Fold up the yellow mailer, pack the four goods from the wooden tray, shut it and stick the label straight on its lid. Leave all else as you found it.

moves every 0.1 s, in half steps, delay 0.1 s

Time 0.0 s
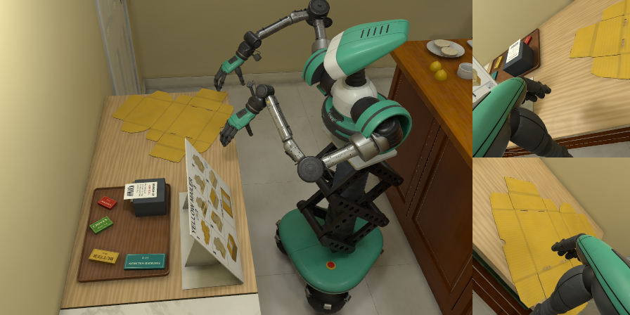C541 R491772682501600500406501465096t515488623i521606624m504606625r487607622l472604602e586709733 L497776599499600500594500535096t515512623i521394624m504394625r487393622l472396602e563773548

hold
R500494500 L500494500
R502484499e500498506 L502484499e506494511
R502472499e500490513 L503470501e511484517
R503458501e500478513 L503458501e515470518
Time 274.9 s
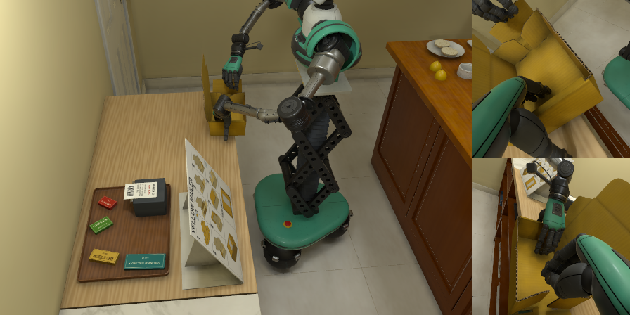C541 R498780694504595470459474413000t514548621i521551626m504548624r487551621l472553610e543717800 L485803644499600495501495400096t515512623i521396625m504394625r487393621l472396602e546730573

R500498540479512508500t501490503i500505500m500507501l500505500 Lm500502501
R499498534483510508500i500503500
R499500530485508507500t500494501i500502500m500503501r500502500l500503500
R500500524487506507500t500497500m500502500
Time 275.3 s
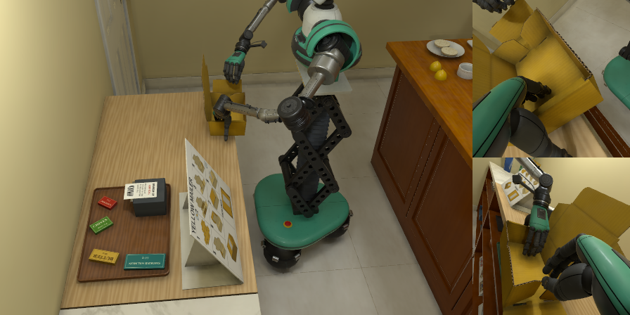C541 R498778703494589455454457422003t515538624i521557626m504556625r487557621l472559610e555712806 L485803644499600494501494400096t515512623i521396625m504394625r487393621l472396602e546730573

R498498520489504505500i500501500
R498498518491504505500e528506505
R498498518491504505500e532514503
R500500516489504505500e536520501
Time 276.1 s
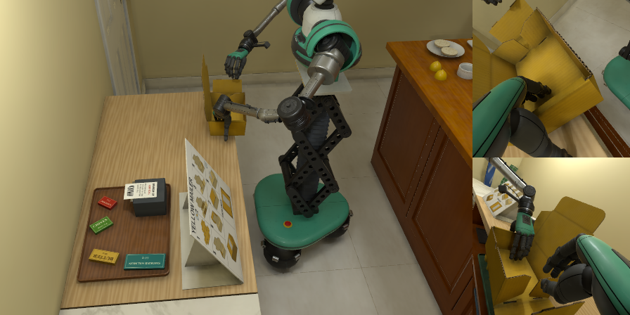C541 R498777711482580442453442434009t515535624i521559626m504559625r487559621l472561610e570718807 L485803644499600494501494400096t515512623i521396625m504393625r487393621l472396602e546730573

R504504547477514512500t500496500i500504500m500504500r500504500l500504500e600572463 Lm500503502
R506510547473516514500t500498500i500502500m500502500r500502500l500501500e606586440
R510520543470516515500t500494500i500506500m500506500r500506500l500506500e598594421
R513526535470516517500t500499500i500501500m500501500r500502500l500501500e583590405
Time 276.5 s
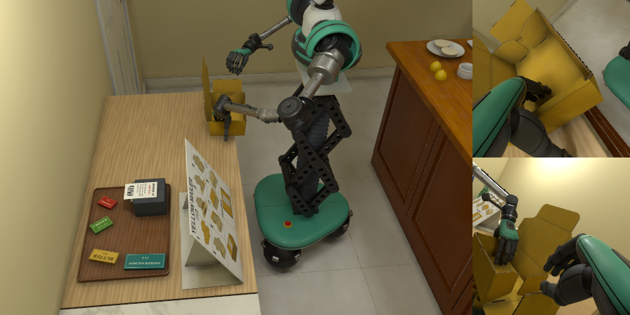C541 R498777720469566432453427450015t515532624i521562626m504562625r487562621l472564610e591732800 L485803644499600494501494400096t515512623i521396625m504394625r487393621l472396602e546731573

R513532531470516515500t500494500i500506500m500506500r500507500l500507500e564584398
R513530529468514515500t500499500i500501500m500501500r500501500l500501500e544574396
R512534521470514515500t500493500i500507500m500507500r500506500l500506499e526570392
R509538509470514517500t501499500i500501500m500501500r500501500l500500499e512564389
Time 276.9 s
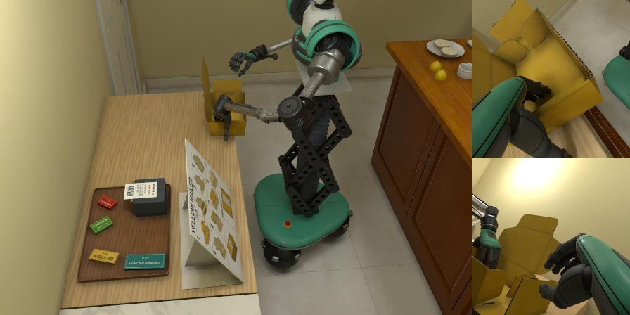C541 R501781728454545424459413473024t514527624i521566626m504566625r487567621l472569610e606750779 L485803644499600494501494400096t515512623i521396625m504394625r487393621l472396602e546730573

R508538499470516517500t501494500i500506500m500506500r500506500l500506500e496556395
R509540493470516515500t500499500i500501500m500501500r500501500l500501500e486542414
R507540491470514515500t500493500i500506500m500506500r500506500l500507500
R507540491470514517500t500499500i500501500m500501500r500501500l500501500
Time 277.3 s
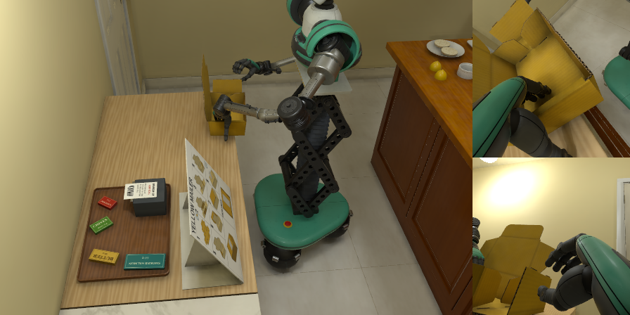C541 R503788729440522423468405498033t515523624i521571626m504571625r487572621l472573609e607761757 L485803644499600494501494400096t515512623i521396625m504393625r487393621l472396602e546730573

R507540493470516517500t500494500i500506500m500506500r500506500l500506500
R507540491470516517500t500499500i500501500m500501500r500501500l501501500
R507540491470514515500t500493500i500506500m500506500r500506500l501506500
R505540490472514515500t500499500i500501500m500501500r500501500l500501500 Lm499503501
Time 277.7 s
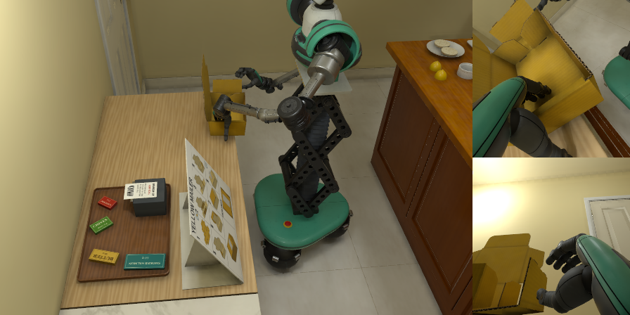C541 R505796727430496429482404523042t515519625i521575626m504576625r487576622l472578609e598767745 L485803644499600494501494400096t515512623i521396625m504394625r487393621l472396602e546730573

R503538490472514515500t500494500i500506500m500506500r500506500l500505500
R499534488475514514500t500495500i500505500m500505500r500505500l500505500
R486518479483508508500
R473502469494502503500t500497500
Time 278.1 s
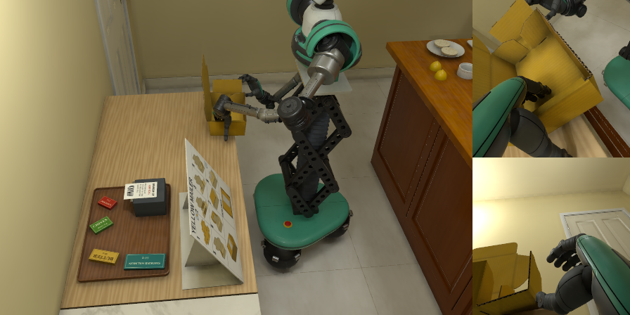C541 R506803726425474440497410543052t515514625i521580626m504581625r487581622l473583609e584771737 L486803644499600494501494400096t515512623i521396625m504394625r487393621l472396602e546730573

R478496476
hold
Lm500503502
R498502502500500500500
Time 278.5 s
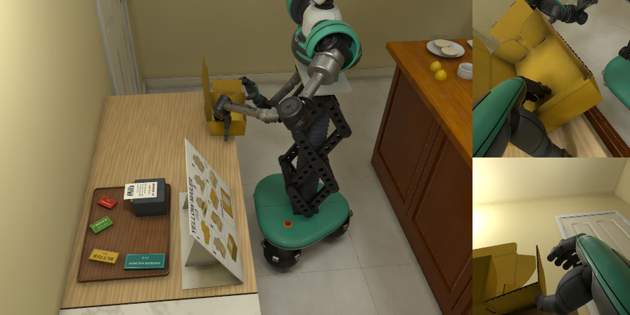C541 R502803721424471441499411546056t515511625i521582626m504583625r487583622l473585609e579772735 L486803644499600494501494400096t515512623i521396625m504393625r487393621l472396602e546730573

hold
hold
hold
hold
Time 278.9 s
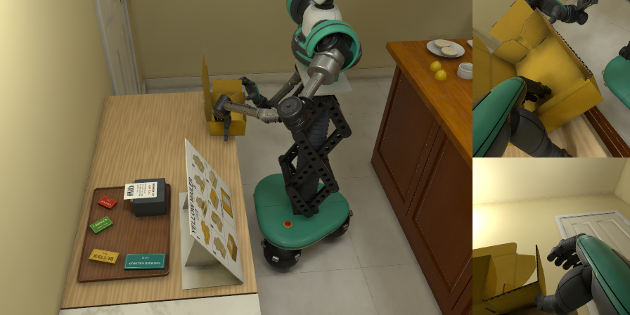C541 R502803721424471441499411546056t515511625i521582626m504583625r487583622l473585609e579772735 L485803644499600494501494400096t515512623i521396625m504393625r487393621l472396602e546730573

hold
hold
hold
hold
hold
hold
hold
hold
hold
hold
hold
hold
hold
hold
hold
hold
hold
Lm500503502
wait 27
Lm499503501
hold
hold
hold
hold
Lm500503502
hold
hold
hold
hold
hold
hold
hold
hold
hold
hold
hold
hold
hold
hold
hold
hold
hold
hold
hold
hold
hold
hold
hold
hold
Lm500504502
hold
hold
hold
hold
R495494489
R490486479502500500500e516500498
R490482475510500501500e528498507 Lm500503502
R494480479520500500500e537496514
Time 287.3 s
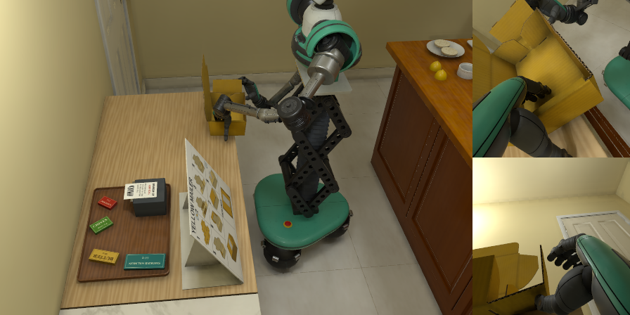C541 R501801719425471441499411545056t515511625i521582626m504583625r487583622l473585609e580771734 L485803644499600494501494400096t515512623i521396625m504394625r487393621l472396602e546730573

R496478484530500501500e543494518
R495478486536500499500e545492512
R495478486538500500500
R495476486538500500500t501501500
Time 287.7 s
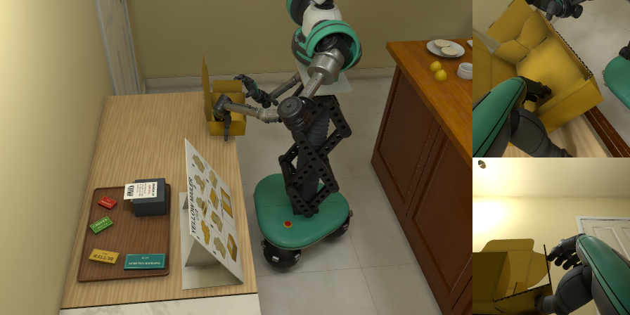C541 R500797715425485436499403523058t514510625i521582626m504583625r487583622l473585609e589770737 L485803644499600494501494400096t515512623i521396625m504394626r487393621l472396602e546730573

R494476483538498502500i500500499
R490478481538498502500
R488478479538496502500e527488529
R486478477538496500500t501503500e525488538
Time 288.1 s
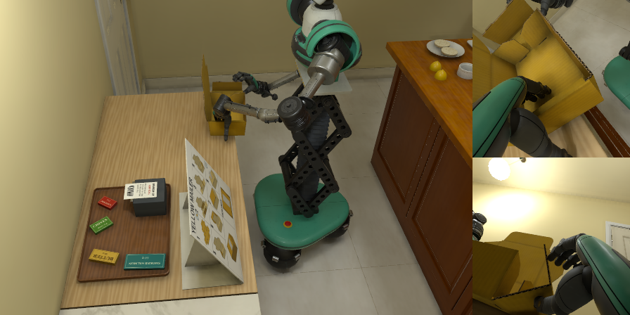C541 R499793711425504434500400495059t515509624i521582625m504583625r487583622l473585609e597768740 L485803644499600494501494400096t515512623i521396625m504394626r487393621l472396602e546730573

R484480474538496500500t501504500e519488536
R485484472536494499500i500500501e513492529
R483486472536494499500t501505500e507492529
R481488472538494498500e503492536
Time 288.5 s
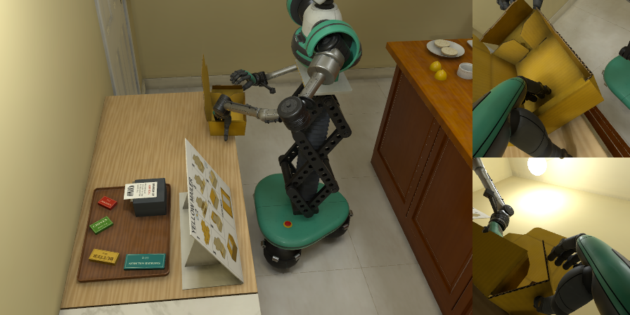C541 R497790706428523434500406467059t515509624i521583625m504583625r487583622l473585609e602766748 L485803644499600494501494400096t515512623i521396625m504394626r487393621l472396602e546730573

R479490472538494498500t500505500e496490548 Lm500502501
R479494470536494497500e487492551
R477496470536496497500t500505500e481492550
R477498470538496498500e473492550
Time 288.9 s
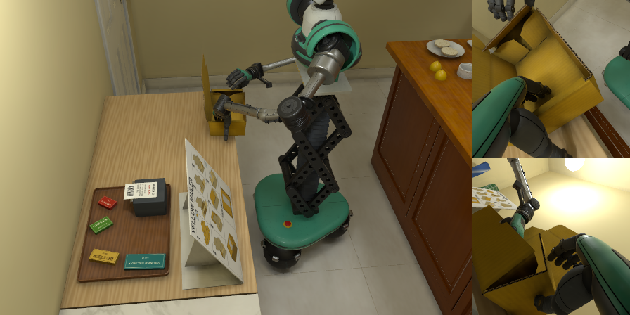C541 R493789700431542441501419442057t515511624i521583626m504583625r487583622l473585609e601764757 L485803644499600494501494400096t515512623i521396625m504394625r487393621l472396602e546730573

R477502472539496496500e463490555
R478504474539496496500e454486560
R480508480538498500500e448482563
R481512484538500500500t500502499e442476563
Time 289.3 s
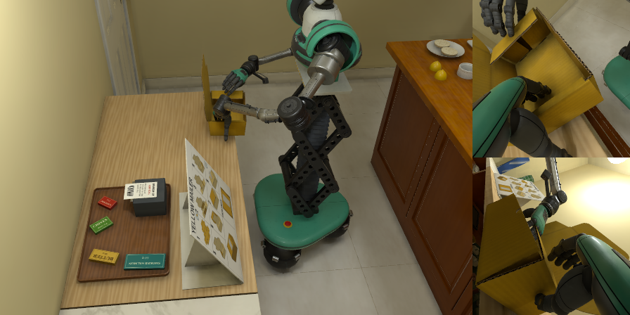C541 R488790694434559454501439421055t515512624i521583626m504583625r487583622l473585609e593762769 L485803644499600494501494400096t515512623i521396625m504394625r487393621l472396602e546730573

R485516487538500500500i500500499
R489518489538498502500t500501500
R489520491538500500500t500499500
R491524491536500497500t500497500i501495500e495526463
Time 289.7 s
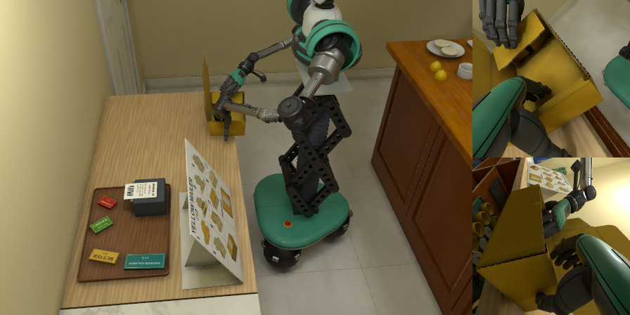C541 R486793692433568471502462407056t515514624i519588624m504583625r487583622l473585609e581757780 L486803644499600494501494400096t515512623i521396625m504394625r487393621l472396602e546730573

R492524495526502498500t500497500i502492501e505526464
Ri502491501e504514482
R496516504506500497500i502491501
Ri502494501
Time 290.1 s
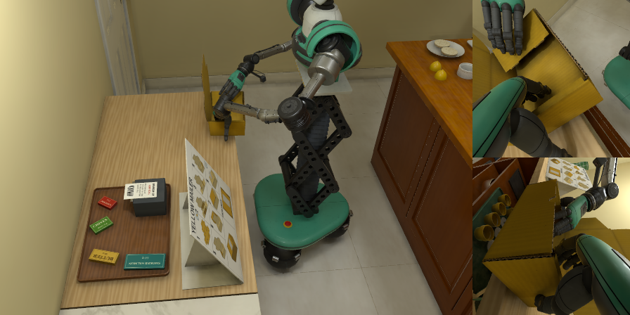C541 R485795692433571481501475403057t515511624i520583625m504583625r487583622l473585609e580760776 L486803644499600494501494400096t515512623i521396625m504393625r487393621l472396602e546731573

hold
Ri502497500 Lm500503502
hold
Ri501500500
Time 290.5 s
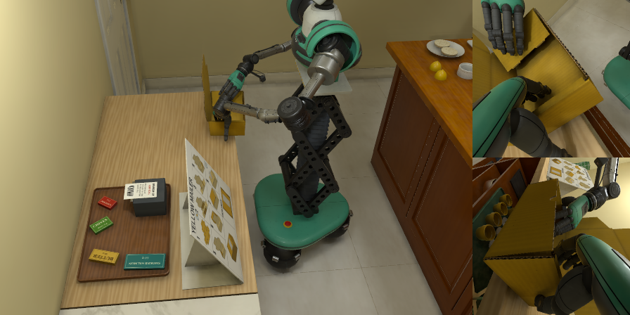C541 R485796692433572481501476403055t515511624i522579626m504583625r487583622l473585609e580760776 L485803644499600494501494400096t515512623i521396625m504393625r487393621l472396602e546731573

hold
Ri500501500
Ri500501500
hold
Ri500501500
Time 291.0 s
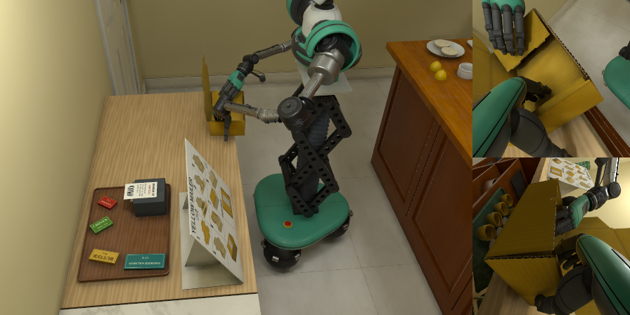C541 R485796692433572481501476403056t515511624i522581626m504583625r487583622l473585609e580760776 L485803644499600494501494400096t515512623i521396625m504394625r487393621l472396602e546731573

hold
hold
hold
hold
hold
Lm500503502
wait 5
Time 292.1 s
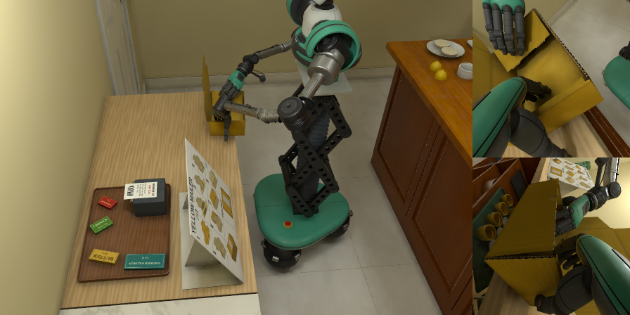C541 R485796692433572481501476403057t515511624i521583625m504583625r487583622l473585609e580760776 L485803644499600494501494400096t515512623i521396625m504394626r487393621l472396602e546731573

Ri499500500 Lm500503501
hold
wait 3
Ri501499500
hold
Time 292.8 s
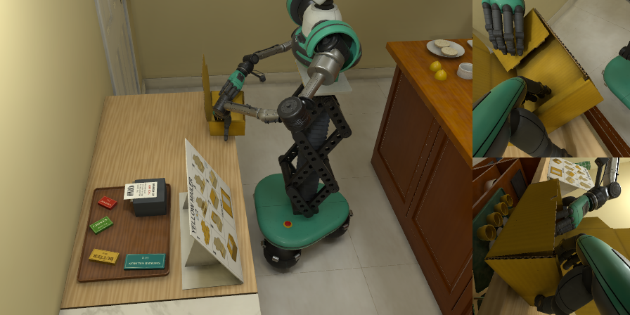C541 R485796692433572481501476403057t515511624i521583625m504583625r487583622l473585609e580760776 L485803644499600494501494400096t515512623i521396625m504393625r487393621l472396602e546731573

hold
hold
hold
hold
Lm500503502
hold
hold
hold
hold
Ri501499500
hold
hold
hold
hold
Ri500498500
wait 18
Lm500504501
hold
Ri500499500
hold
hold
Lm500504502
hold
hold
hold
hold
hold
Ri500498500 Lm500504502
Lm500504503
hold
hold
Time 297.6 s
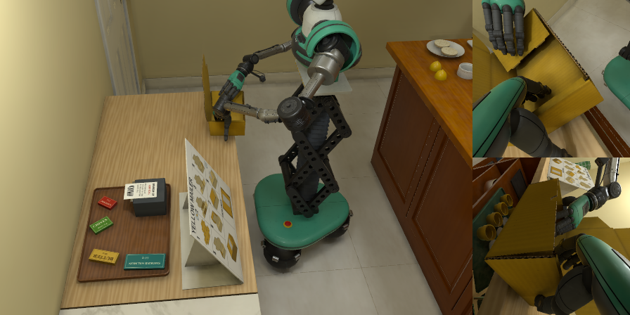C541 R485796692433572481501476403057t515511624i521583625m504583625r487583622l473585609e580760776 L485803644499600494501494400096t515512623i521396625m504394625r487393621l472396602e546731573

Lm500503502
hold
hold
hold
Lm500503501
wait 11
Lm500503501
Ri501499500
hold
hold
hold
hold
hold
hold
Ri500498500
hold
hold
hold
hold
hold
Ri500499500
hold
hold
R498500496500512498500 Lm499504502
R497500492500526496500
